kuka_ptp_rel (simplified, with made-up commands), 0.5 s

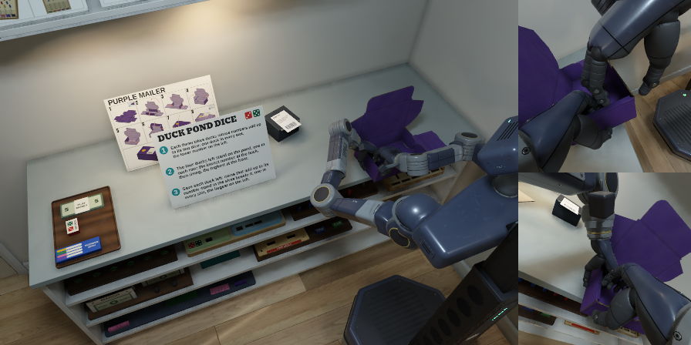R joints 6 65 -82 108 18 -110 89, 443 27 81, 20 0 -98, 97 -13 20, 50, tips 15 14 124, 21 79 126, 4 79 125, -13 80 121, -28 82 109. L joints 21 65 -66 61 95 -86 -49, 499 37 24, -28 -1 -96, -4 100 0, 9, tips 14 -36 123, 22 -60 125, 4 -60 124, -13 -60 120, -28 -62 109. Torso joints 483. Base. Camera -342 815 1290, 60 -22 -77, -36 -93 -1

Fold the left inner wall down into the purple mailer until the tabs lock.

R: PTP_REL {A1 -1.93, A2 3.40, A3 3.60, A4 1.18, A5 3.36, A6 -3.91, A7 -0.49}
R: GRIP(50.0)
L: PTP_REL {A1 0.86, A2 -0.21, A3 -0.10, A4 1.17, A5 -0.13, A6 -0.14, A7 0.28}
L: GRIP(9.6)
